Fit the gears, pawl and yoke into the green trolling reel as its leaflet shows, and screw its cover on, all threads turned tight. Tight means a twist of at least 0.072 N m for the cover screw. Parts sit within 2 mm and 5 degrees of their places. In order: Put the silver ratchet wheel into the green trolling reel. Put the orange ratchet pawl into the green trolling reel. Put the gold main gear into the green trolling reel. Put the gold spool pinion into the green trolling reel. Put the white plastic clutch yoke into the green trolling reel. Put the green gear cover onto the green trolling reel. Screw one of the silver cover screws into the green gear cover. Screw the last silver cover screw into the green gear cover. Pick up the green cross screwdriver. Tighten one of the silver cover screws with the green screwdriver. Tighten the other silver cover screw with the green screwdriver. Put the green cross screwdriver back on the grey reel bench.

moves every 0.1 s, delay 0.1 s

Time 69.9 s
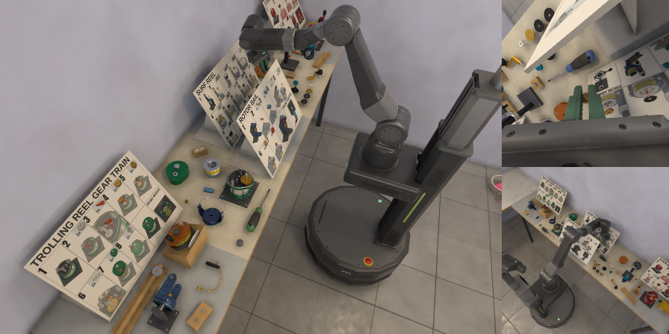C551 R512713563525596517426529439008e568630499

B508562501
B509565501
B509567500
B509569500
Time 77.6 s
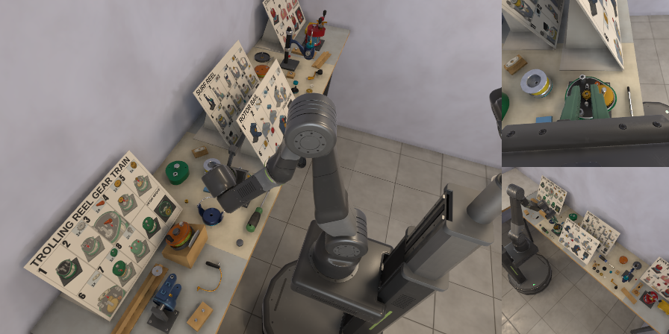C551 R486722431522569569595500470015e528613371

R469487532493517506500
R466498540493518506500
R466506542493517506500
R467512541493517506500
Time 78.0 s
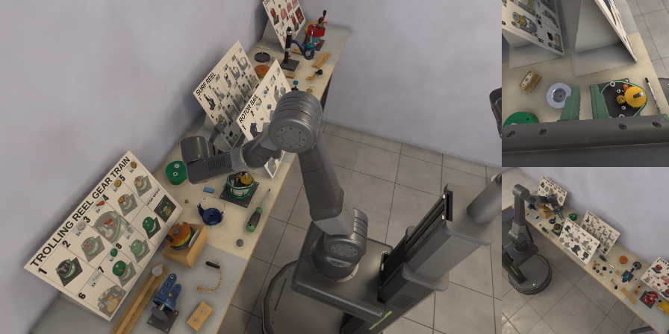C551 R473718446531578554584504446015e521617378

R468516541493516507500
R469520541494515508500
R470521540494515508500
R469521540494515508500
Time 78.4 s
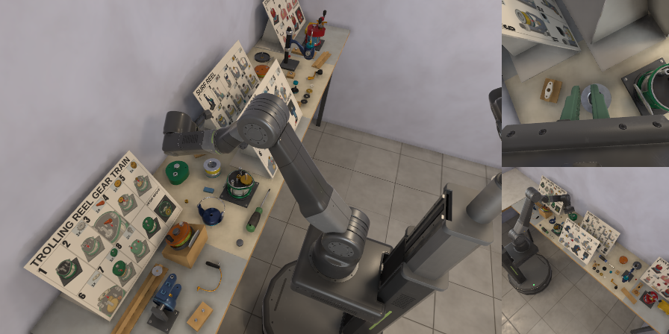C551 R457728467533588535566505425015e502634397

R470520537493515507500
R472518532492514506500
R479518524494511505500
R489521516496508504500
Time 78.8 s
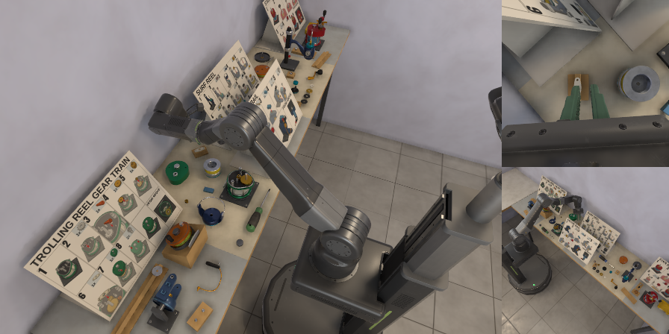C551 R445736480531593519549501413015e493649409

R497517508497504502500
R500508502499501501500
hold
hold
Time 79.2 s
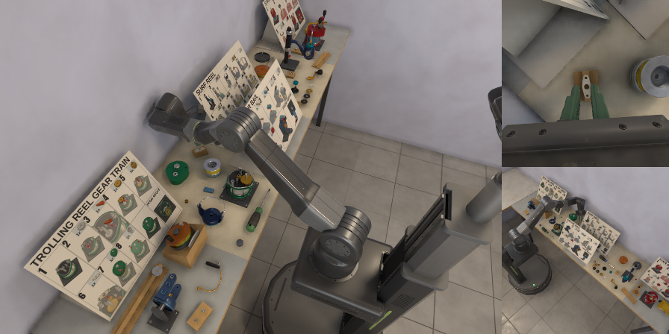C551 R444742483530594514544500410015e490657415

R500499500
hold
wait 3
R500498498
hold
